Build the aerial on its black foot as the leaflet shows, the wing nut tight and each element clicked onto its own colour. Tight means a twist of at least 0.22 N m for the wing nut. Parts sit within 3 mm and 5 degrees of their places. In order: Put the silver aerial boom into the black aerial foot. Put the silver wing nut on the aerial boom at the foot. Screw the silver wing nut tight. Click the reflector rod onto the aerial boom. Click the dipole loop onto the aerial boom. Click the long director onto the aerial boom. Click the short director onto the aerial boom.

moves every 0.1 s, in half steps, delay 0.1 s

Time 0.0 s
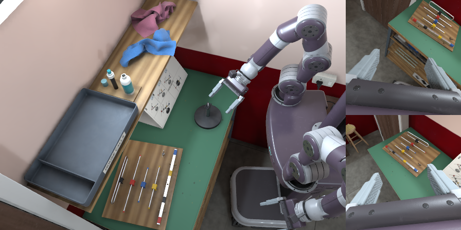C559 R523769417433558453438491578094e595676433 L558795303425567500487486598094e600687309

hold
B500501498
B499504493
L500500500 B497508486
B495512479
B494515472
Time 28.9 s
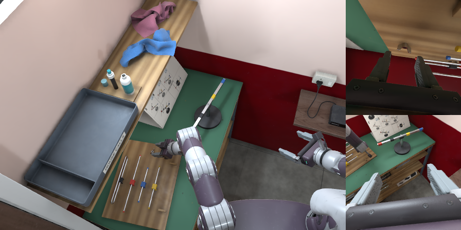C559 R587769368452558566576491564094e606676297 L441861407427563525467499406050e490758372

L504490496
hold
hold
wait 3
L501498496
hold
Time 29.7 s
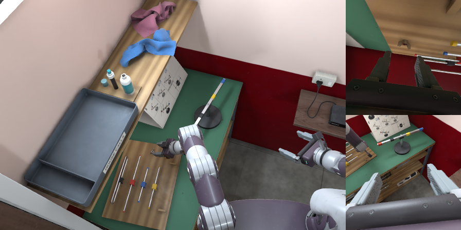C559 R587769369452558566576491564094e606676297 L444858406426563524467498406050e491755372

hold
hold
L500474497503500500504
L499448496503498500500
L496422493504496499500
L493410487507492496500
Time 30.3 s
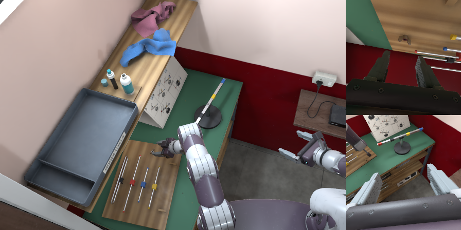C559 R587770369452558566576491564094e606676297 L444853406426563525468500405054e491750372

L488404484516486493500e492410474
Re500500497 L483406480520482492500e495418449
L481412474523478489500
L477420467529472486500
L472428463534466484500
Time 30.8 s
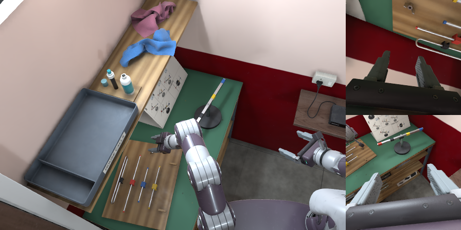C559 R587770369452558566576491564094e606676296 L440830402428564525479515403054e490728362

L471440461537466481500
L471450461537466481500
L474466464533468482500
L478478471526472486500
L485488481519482490500
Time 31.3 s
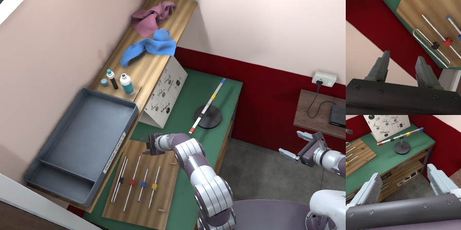C559 R587769368452558566576491564094e606676297 L433816393431568525512545411054e491722339

L494494491
hold
hold
B501500500
L501498499500498500500 B507498500
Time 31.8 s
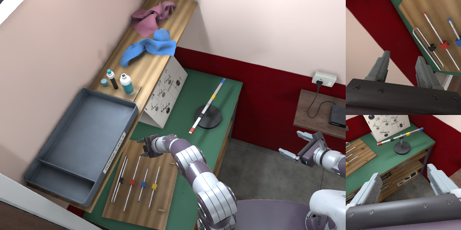C559 R587769368452558566576491564094e606676296 L431815391432569525521551417054e491723334

L500498500 B518494500
B530490500
B542487500
B551484499
B559481499
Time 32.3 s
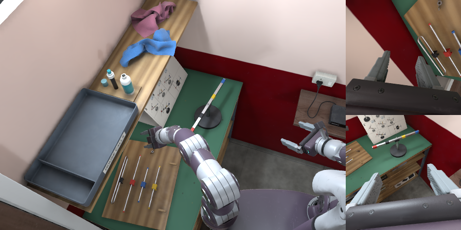C559 R592769382452558566576491564094e610676308 L436815404432569525521551417054e495723346

B562480500
B562480500
B559481500
B553483499
B544486499
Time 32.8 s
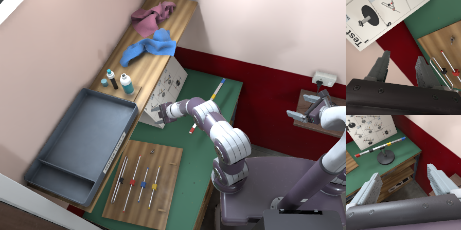C559 R604770414452558566576491564094e621676338 L448815436432569525521551417054e507723377

B534490500
B522493500
hold
hold
hold
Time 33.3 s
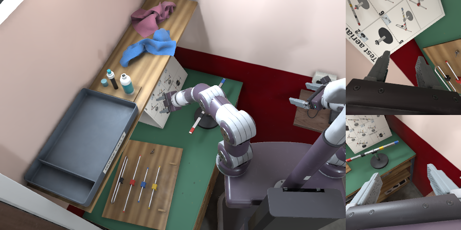C559 R609770426452558566577491564094e627676353 L453815449432569525521551417054e513723392

hold
hold
hold
hold
hold
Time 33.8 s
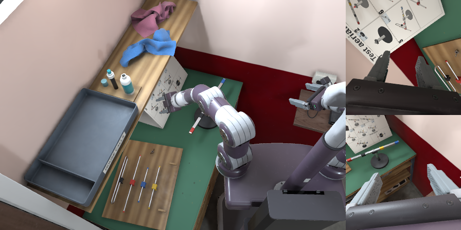C559 R609770425452558566577491564094e627676353 L453815448432569525521551417054e513723392

hold
R500500497 L500500497
R501510499e500510500 L501508499e500510500
R501524499e500526500 L501524499e500526500
R501540499e500538503 L501540499e500540500
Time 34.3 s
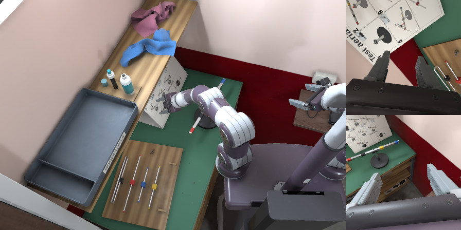C559 R609770425452558566577491564094e627677354 L453816448432569525521551417054e513724392

R501552499e504546510 L500550500e500552500
R501552499e503548509 L500550500e500554500
R501546499e501548501 L501546499e500548500
R501544499e499546499 L501544499e500546500
R500544497e500546500 L501544499e500546500
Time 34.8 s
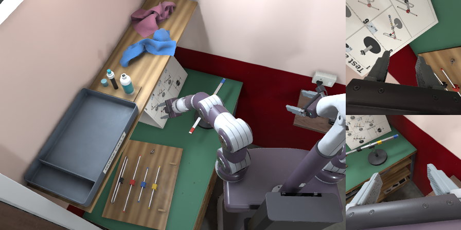C559 R609783425452558566577491564094e628689355 L453828448432569525521551417054e513736392

R500540497e499544496 L501540499e501542499
R501528499e495538483 L501526499e501530499
L500510497
hold
hold
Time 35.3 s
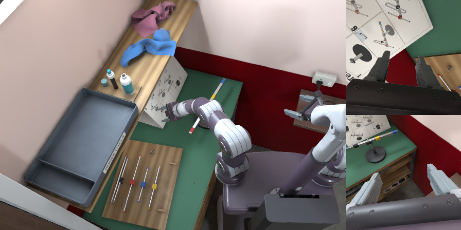C559 R609791425452558566577491564094e627699353 L453837448432569525521551417054e513745392

hold
hold
L503512475495488489500
L505524448491476476500
L511536425486466463500e477478508
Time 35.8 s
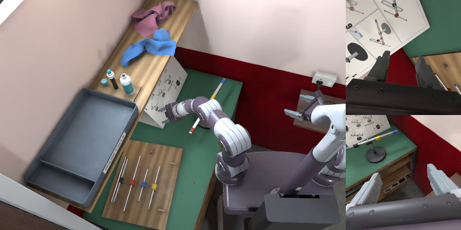C559 R609791425452558566577491564094e627698353 L453838445435573520528548417054e512744392

L521540415488458453500
L540542414494450439500
L554540423503446431500
L556530446515446432500
L551518467525444437500
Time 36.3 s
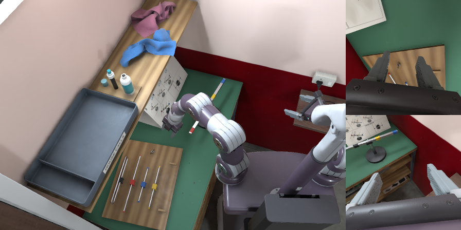C559 R609791425452558566577491564094e627698354 L462848425474597497576518437054e502736395

L536506488536442445500
L518496502545438457500
L488488511550432468500
L463484511551428481500
L436484500547422494500
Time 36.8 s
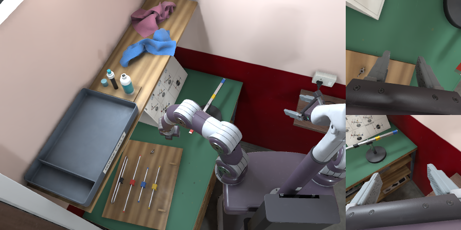C559 R609791425452558566577491564094e627698354 L465849424507595529599496490054e491734386

L418488482540418504500
L407498459529418513500
L406508440518420516500e526538455
L422518434508432514500e515534472
Re500500500 L442526437503446511500e509534483
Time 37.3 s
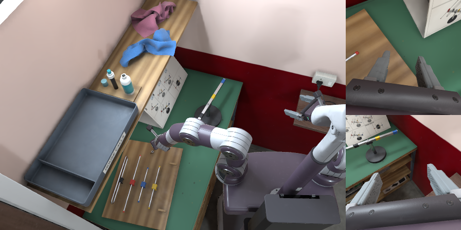C559 R609791425452558566577491564094e627698353 L446848417476584549586496550054e495742372

L464532451498464507500e500530492
L481532469499478504500e493526501
L492524483497488503500
hold
hold
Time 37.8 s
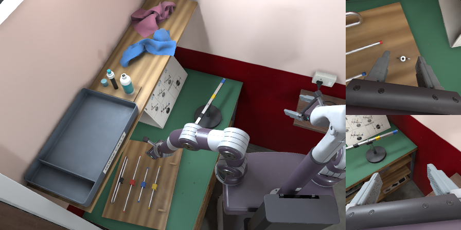C559 R609791425452558566577491564094e627699353 L437856407458582539568500573054e494749370

hold
hold
hold
L501500501
hold
L501498501
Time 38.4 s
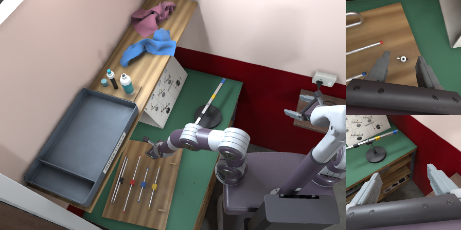C559 R609791425452558566577491564094e627699353 L437856407458582538568500574054e494749370

hold
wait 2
L494518511
L487536518503502500500e470530518
L491542514e467530518
L496534504e477524511
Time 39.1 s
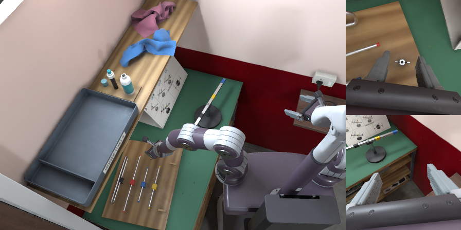C559 R609791425452558566577491564094e627698353 L435861409458582540568500573054e492753372

L501518501
L501504499
hold
hold
L503498500500500500460
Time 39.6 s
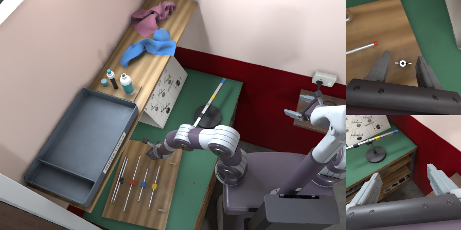C559 R609791425452558566577491564094e627699353 L435865409458582540568499573054e488756373

L503498500500500500460
L501498499500500500460
L500498500500500500482
hold
hold
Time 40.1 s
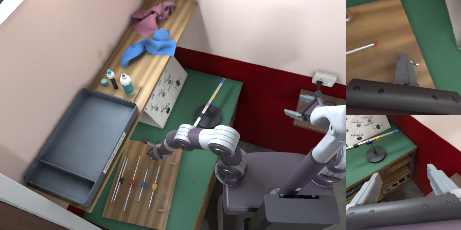C559 R609791425452558566577491564094e627699353 L435865410458582540568499573000e488756373

L503494500
L506476503500502500500
L513454507500504500500e507458502
Re504496510 L527434516500510500500e514436503
Re501500504 L542424526500516500500e524426505
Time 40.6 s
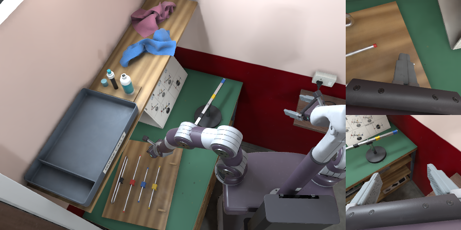C559 R609791425452558566577491564094e627698353 L437859411459582541570499572000e490752373

L564422541500522500500
L581424552500530500500
L597432560500536500500
L602442563499538499500
L605452565500540497500
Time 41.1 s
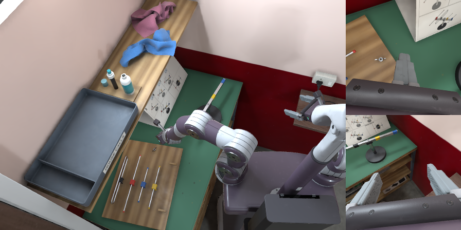C559 R609791425452558566577491564094e627698353 L455840423469581549585501553000e500733374

L606460567500542497500
L611466568501542499500
L613468568501542499500
L615474567500542497500
L615480567500542497500
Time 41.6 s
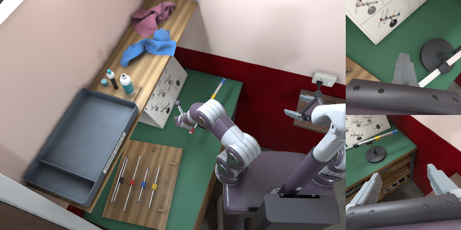C559 R609791425452558566577491564094e627698353 L483830440487582556598501520000e511724378

L611486566501542499500
L606490561501540499500
L592496553500536497500
L577502542500530497500
L557510531501522499500
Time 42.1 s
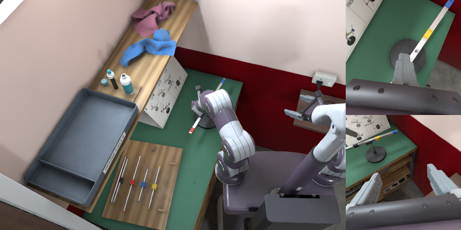C559 R609791425452558566577491564094e627698353 L507827454505582557599501490000e518721387

L541512522501516499500
L521508510
L508502503
hold
hold
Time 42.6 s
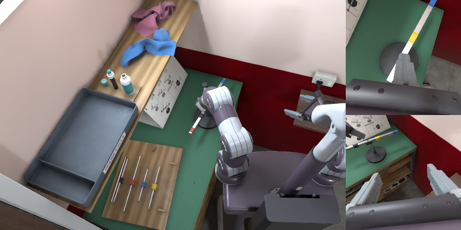C559 R609791425452558566577491564094e627698353 L516830459512582556598500479000e519723392

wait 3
L499498499
hold
L500498497
hold
hold
L483486488500494500540
L464474477500486500540
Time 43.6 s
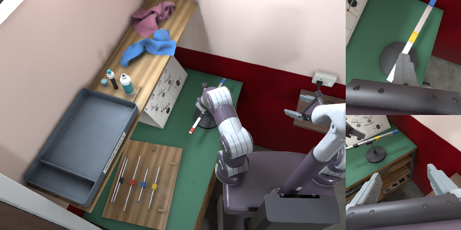C559 R609791425452558566577491564094e627698353 L516830459512582556598500478000e519723392

L436474459500476500540
L415486443500468500515
L395500432500460500500
Re500502500 L387508426499456501500e472502466
L384516423499456501500e469508471
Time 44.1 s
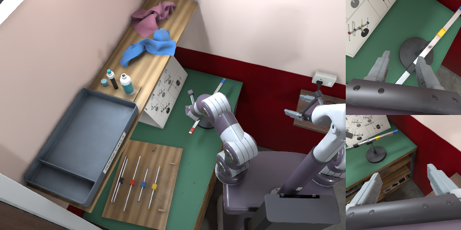C559 R609791425452558566577491564094e627698354 L495826446498582558600499505054e515719382

L384522423499454501500e467514474
L384528423499454501500
L385532422499456501500
L385538422499456501500
L390542423499456501500
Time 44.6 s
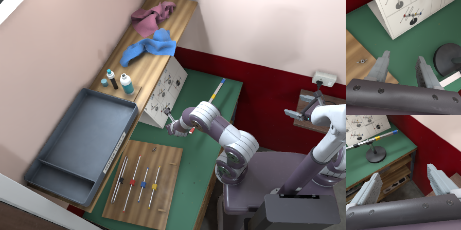C559 R609791425452558566576491564094e627699353 L465833427477582552591499542054e505723376

L394552425497458503500
L402558430497460503500
L422560442500468503500
L441556457500476503500
L465550473497484503500
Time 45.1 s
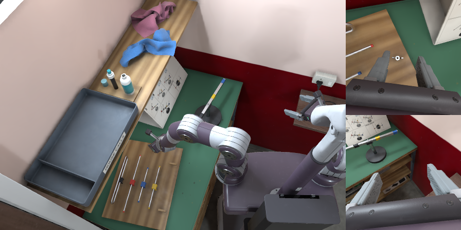C559 R609791425452558566577491564094e627699353 L441848410461582542573499569054e493737372

L482542484499490501500
L493524493
L499508496
hold
hold
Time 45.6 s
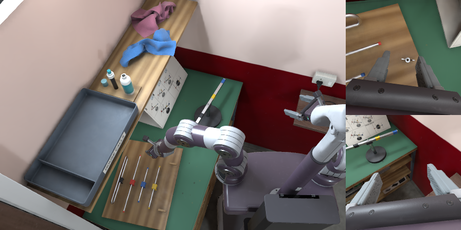C559 R609791425452558566577491564094e627699353 L437855408459582540569499573054e489745372

hold
hold
L501498501
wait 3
L504516516499502501500
L505534528499506501500
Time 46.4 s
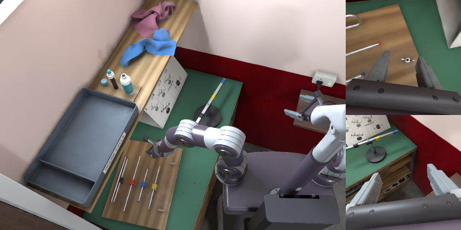C559 R609791425452558566577491564094e627699353 L437855408459582539569500573054e490745372

L504542527
L503540517501504501500
L503534509
L503526503
L503514500
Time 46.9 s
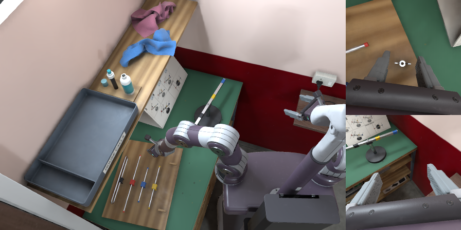C559 R609791425452558566577491564094e627699353 L438865413459582541571500570054e488755376

hold
L501498499
hold
L501498499500500500460
L501498499500500500460
L501498499500500500460
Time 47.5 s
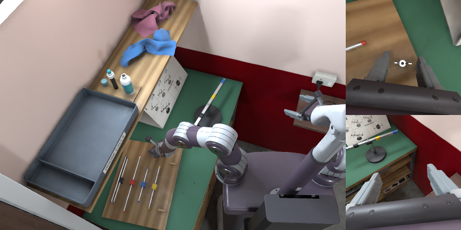C559 R609791425452558566577491564094e627699353 L438867413459582541571500570054e488757376

L501498499500500500490
L501494501500500500490
L504476504500502500490
L511454509500504500500
L525434515500508500500
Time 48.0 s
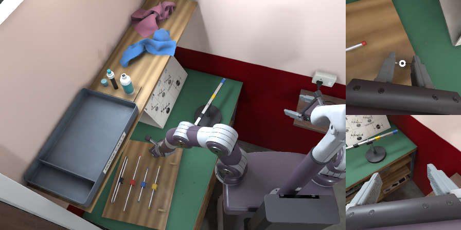C559 R609791425452558566577491564094e627699353 L438866413459582541571500570034e488755376

L538422522500512500500
L557418536500522500500
L577420548500528500500
L590428555500534497500
L598438558500538497500
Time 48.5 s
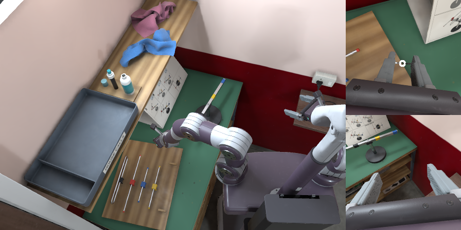C559 R609791425452558566577491564094e627699353 L449846421464581546580502559034e498738376

L604448561500540497500
L606454564501540499500
L609462564501540499500
L611466563500542497500
L612472564500542497500
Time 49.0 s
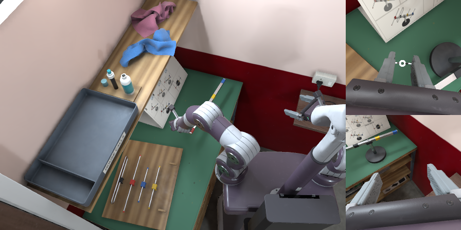C559 R609791425452558566577491564094e627699352 L475833436481582555595502530034e509725378

L612478564500542497500
L611484563501542499500
L605488557503540497500
L591494548501534496500
L573500538500528497500
